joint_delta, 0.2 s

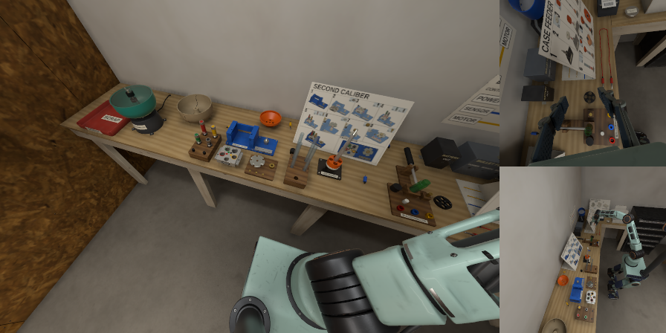R joints 60 40 33 71 -46 57 -120, 511 -511 272, 13 -46 -88, -97 -23 -2, 71. Torso joints 353. Base. Camera -12 157 678, 54 18 -82, 32 -95 0

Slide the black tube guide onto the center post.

R550495489619423300445500 B500500500
